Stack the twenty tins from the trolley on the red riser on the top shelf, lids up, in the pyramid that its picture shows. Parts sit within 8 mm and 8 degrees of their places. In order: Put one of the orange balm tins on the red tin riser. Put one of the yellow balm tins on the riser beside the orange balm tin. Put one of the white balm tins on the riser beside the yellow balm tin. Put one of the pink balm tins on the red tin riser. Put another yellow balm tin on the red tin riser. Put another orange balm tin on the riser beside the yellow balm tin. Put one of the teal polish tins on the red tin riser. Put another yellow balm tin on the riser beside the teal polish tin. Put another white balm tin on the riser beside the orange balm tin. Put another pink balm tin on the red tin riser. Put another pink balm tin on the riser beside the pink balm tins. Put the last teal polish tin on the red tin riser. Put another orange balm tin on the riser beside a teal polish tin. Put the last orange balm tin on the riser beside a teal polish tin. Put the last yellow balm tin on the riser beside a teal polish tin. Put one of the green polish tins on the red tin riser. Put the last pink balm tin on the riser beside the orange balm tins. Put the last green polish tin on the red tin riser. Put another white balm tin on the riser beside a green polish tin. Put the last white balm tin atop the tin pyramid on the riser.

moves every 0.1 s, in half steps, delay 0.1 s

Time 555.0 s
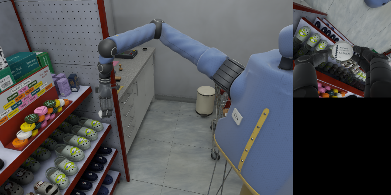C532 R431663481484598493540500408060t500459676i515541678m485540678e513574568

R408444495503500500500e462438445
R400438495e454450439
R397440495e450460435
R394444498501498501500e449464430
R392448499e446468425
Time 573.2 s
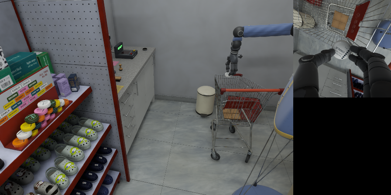C532 R678702667498600505512505401041t500468676i515532678m485532678e784606645

R481470485499510499500e480452505
R471462481497516500500e471446508
R454442472496524501500e457434510
R435422462496532501500e443422512
R422410452496536501500e432418512
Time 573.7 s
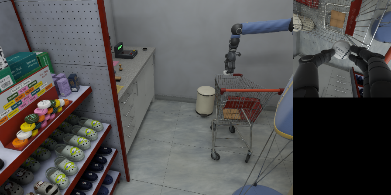C532 R670693663497600504499503400041t500468676i515532678m485531678e775593648

R414402449496538501500e423414509
R418412453497532500500e425418504
R425424458497528500500e429438503
R436434464496522501500e442450499
R449448469496518501500e454446494
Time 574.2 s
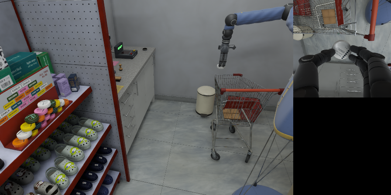C532 R648671652497600502469501405041t500468676i515532678m485531678e756572649

R470466479499510501500e473456492
R488482490e492484497
Re501506501
hold
hold
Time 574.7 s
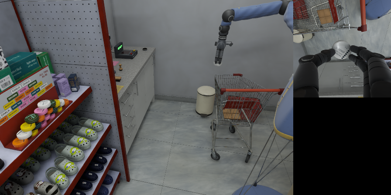C532 R643666649497600501463500407041t500468676i515532678m485531678e752566648

B502502503
B507507509
B513513516
B519520523
B524526531
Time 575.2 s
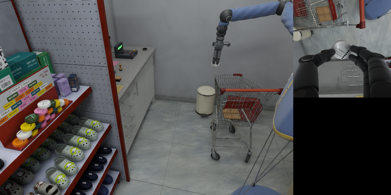C532 R631666645496600501466499406041t500468676i515532678m485531678e735566648

B529532538
B533536544
B537541549
B541545554
B543548558
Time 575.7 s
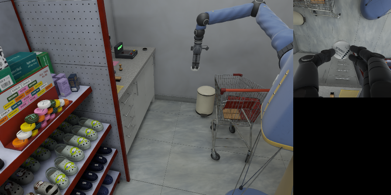C532 R584666627497600500480499402041t500468676i515532678m485531678e691566645

B545551561
B547553563
B548553564
B547554564
B547554563
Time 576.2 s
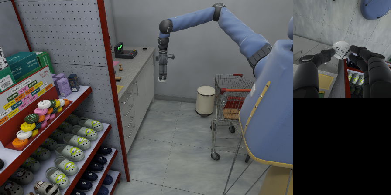C532 R514666583497600500502500400041t500468676i515532678m485531678e615566625

B547553563
B544549559
B541546555
B538543552
B535538547
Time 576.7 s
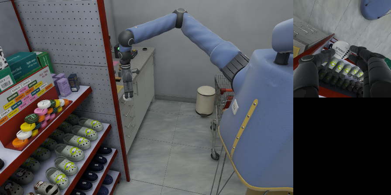C532 R453666520497600499526500404041t500468676i515532678m485531678e536566581

B530533540
B526528534
B521522527
B515516520
B509510512
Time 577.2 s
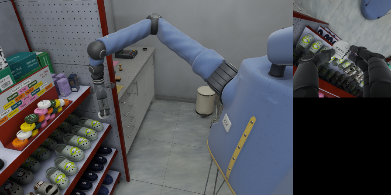C532 R427666480497600499539500408041t500468676i515532678m485532678e504566555

hold
hold
R499494499
R479482489
R460466480
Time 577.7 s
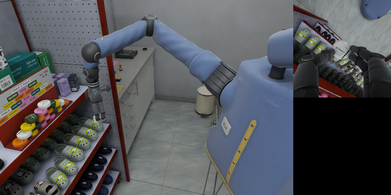C532 R424665477497600498540500408041t500468676i515532678m485531678e502566553

R440452474e466452452
R430446475503500500500e465432439
R419436477e460436431
R412434479501502501500
R406436478501502501500
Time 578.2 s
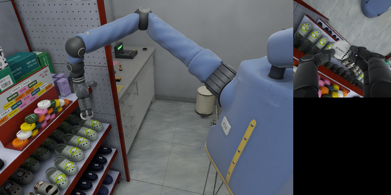C532 R405652471498600499540500408041t500468676i515532678m485531678e490551536

R403440478
R400442478e445468409
R400446481e445470403
R397452484503502503500
R396458488
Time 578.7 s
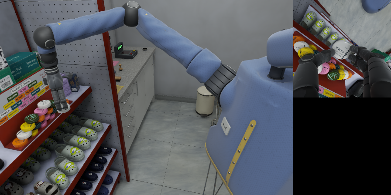C532 R380639468499600499539499408041t500468676i515532678m485531678e479543517

R396472494503500503500e439488376
R397482498e439496368
R411494501
R429508506503500503500
R452520510
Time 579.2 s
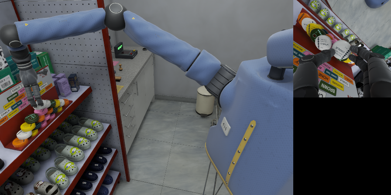C532 R351633467499600499538500408041t500468676i515532678m485531678e461544483

R470524509
R488514505
hold
R506496497
R506498497501500501500
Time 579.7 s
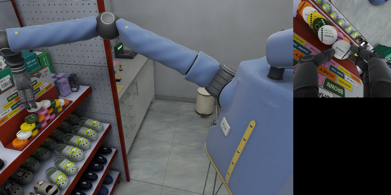C532 R344637468498600500539501408041t500468676i515532678m485531678e458548479

hold
hold
hold
hold
R507496496
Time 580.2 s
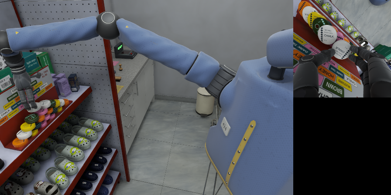C532 R344638468498600501539501408041t500468676i515532678m485531678e458548480

R509496495
hold
hold
hold
R503508497
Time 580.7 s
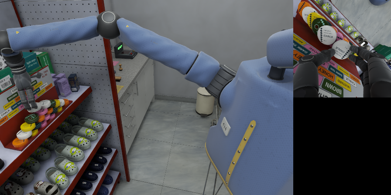C532 R345638468498600501538501408041t500468676i515532678m485531678e458547480

R502518496
R502522496
R503522497500502500500
R504518499
R504512499
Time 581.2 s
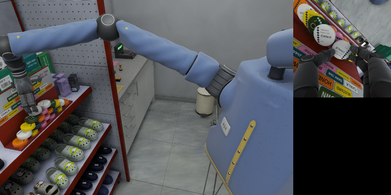C532 R344644468498600501538501407041t500468676i515532678m485531678e457550481

hold
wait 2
Rt500512497i500493498
Rt500508498i500496499m500493498
R504496499t500499499i500502500m500501499
Rt500493500i500506500m500506499
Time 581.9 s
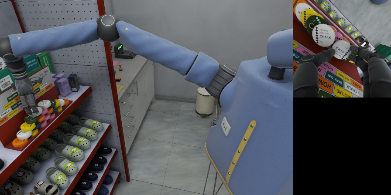C532 R344645468498600500538501407041t500468676i515532678m485531678e457551482

R504494499t500492501i500507501m500507500
Rt500493501
R506490497t500497500i500502500
R506486497m500501500
R503480497
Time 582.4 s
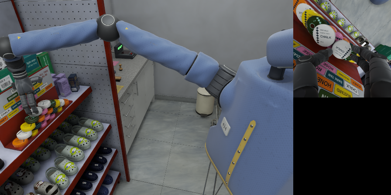C532 R344643468498600501538501407056t500460677i515538678m485538678e457550481

R503474497
R504470499
R506472497
R506476497
R506482497
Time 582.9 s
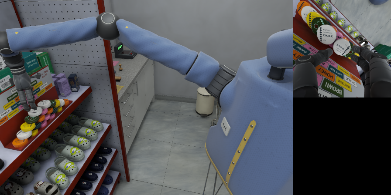C532 R344637468498600501538501407056t500460676i515538678m485538678e457548479

R504490499
R504496499
hold
hold
R519484496t500492500i500509500m500509500
R537472493t500483500i500517500m500517500
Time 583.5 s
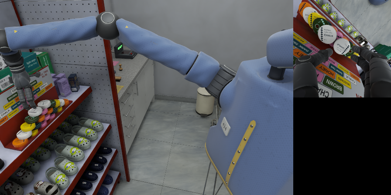C532 R344636468498600501538501407056t500460676i515538678m485538678e458547479

R564470492t500479500i500521500m500521500e535466555
R588480492499500501500
R606498497497500503500
R616516501496500504500
R620534506496500504500e563516630
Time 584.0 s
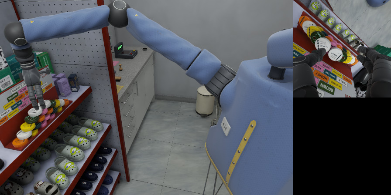C532 R365632466495600501538502407099t500438676i515559678m485560678e474539507

R623544509494500505500i500501500e566526624
R624554513493500504500e567540621
R620558517493500504500e564552615
R617564520496500504500e561560607
R615568524496500504500e564566601
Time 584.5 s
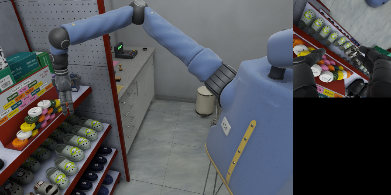C532 R396646469489599497538502407100t500438676i515560678m485560678e494548538

R607568524494500503500e562572593
R598566523494500503500e559570581
R583558521497500503500e552558564
R566546518499500501500
R541526508
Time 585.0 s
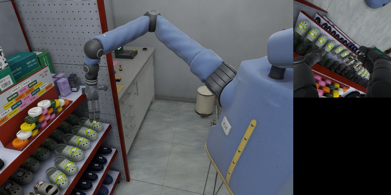C532 R419662474484599494537501407100t500438676i515560678m485560678e507562555

hold
hold
hold
hold
hold
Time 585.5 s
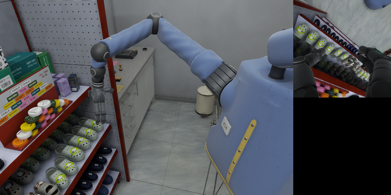C532 R424666475484599494538500407100t500438676i515560678m485560678e510565558

hold
R501496499
hold
hold
hold
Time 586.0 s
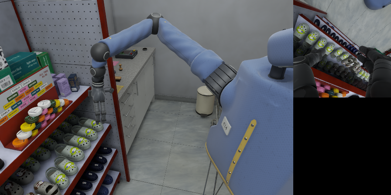C532 R424666476484599494538500407100t500438676i515560678m485560678e510565558

hold
hold
hold
hold
hold
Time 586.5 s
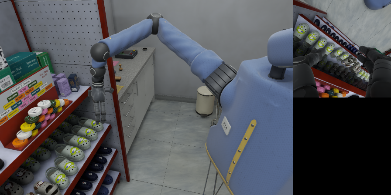C532 R424666476484599494538500407100t500438676i515560678m485560678e510565558

hold
hold
hold
hold
hold
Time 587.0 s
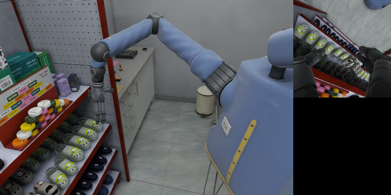C532 R424666476484599494538500407100t500438676i515560678m485560678e510565558

done
